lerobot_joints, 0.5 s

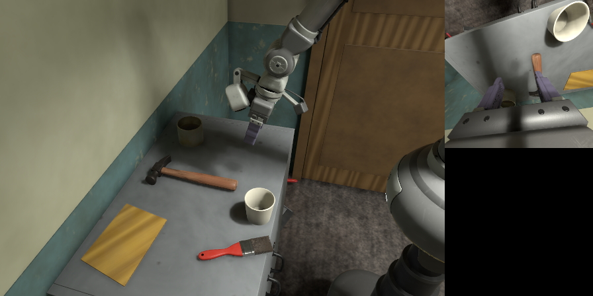R joints -5 35 1 115 -2 16 2, 523 54 1069, 24 3 -97, -10 99 0, 66. Torso joints 291. Camera 267 721 1605, 36 -68 -64, -89 -45 -3
{"j1.pos": -5.2, "j2.pos": 34.5, "j3.pos": 1.2, "j4.pos": 114.8, "j5.pos": -1.7, "j6.pos": 16.4, "j7.pos": 1.9, "grip.pos": 70, "t1.pos": 291.4}

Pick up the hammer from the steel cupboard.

{"j1.pos": -14.8, "j2.pos": 49.6, "j3.pos": -2.2, "j4.pos": 102.5, "j5.pos": -1.5, "j6.pos": 4.3, "j7.pos": 6.4, "grip.pos": 70, "t1.pos": 291.4}
